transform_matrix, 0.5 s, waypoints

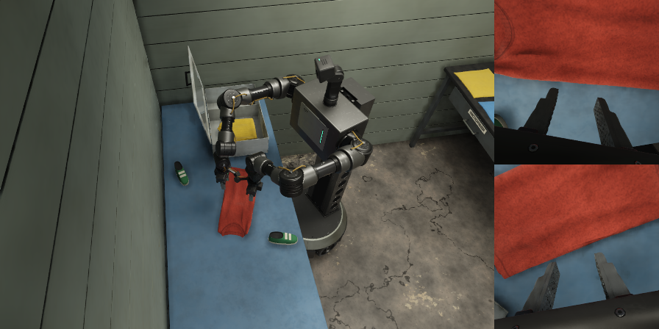R 580 -105 121, -3 3 -100, 73 68 0, 47. L 493 32 121, 3 -3 -100, -73 -68 0, 48. Base. Camera 1061 915 1772, -31 -52 -80, -86 51 0
right matrix: -0.683 0.730 -0.033 0.580 0.729 0.684 0.030 -0.105 0.044 -0.003 -0.999 0.121; gripper: 0.047
left matrix: 0.683 -0.730 0.028 0.493 -0.730 -0.683 -0.027 0.032 0.039 -0.002 -0.999 0.121; gripper: 0.048
base: 0.000 0.000 0.000

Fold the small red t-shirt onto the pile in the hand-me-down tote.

right matrix: -0.790 0.612 -0.041 0.589 0.611 0.791 0.033 -0.083 0.053 0.001 -0.999 0.049; gripper: 0.050
left matrix: 0.789 -0.613 0.038 0.485 -0.612 -0.790 -0.034 0.008 0.051 0.004 -0.999 0.049
